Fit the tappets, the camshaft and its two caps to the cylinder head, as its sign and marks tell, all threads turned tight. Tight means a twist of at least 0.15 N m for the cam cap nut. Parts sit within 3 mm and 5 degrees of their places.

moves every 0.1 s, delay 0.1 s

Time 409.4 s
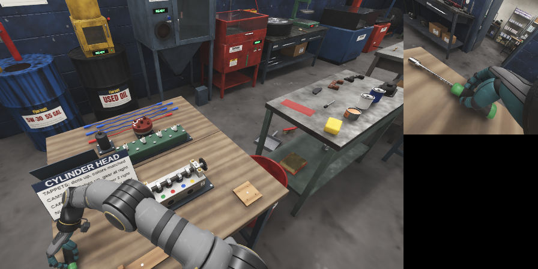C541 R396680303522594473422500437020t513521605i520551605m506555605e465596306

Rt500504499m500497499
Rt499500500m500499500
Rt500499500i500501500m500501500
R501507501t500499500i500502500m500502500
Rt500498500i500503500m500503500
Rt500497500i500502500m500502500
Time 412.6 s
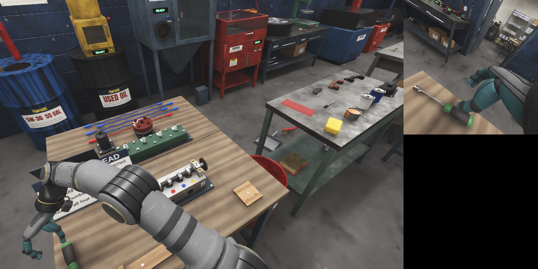C541 R391651304522594473421500438046t513510605i520569605m505569606e465581302

hold
hold
hold
hold
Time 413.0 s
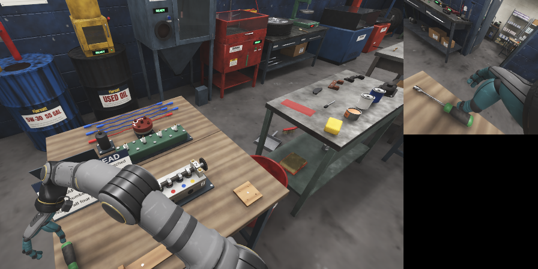C541 R391651304522594473421500438046t513510605i520569605m505569606e465581302

done
